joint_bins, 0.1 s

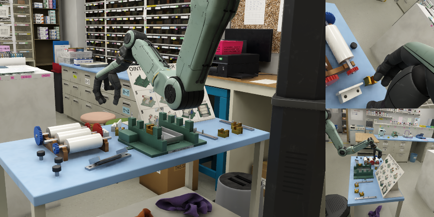R joints 34 18 103 16 -88 -31, 591 -269 149, -1 -8 -100, 100 -2 -1, 41, tips 20 26 149, 31 86 150, 8 86 150, -13 48 80. Torso joints 749. Base. Camera -135 867 420, 39 -89 -22, -92 -40 2

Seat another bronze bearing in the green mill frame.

129 136 110 139 132 100 90 128 128 128 128 128 128 128 128 128 128 128 128 128 128 128 128
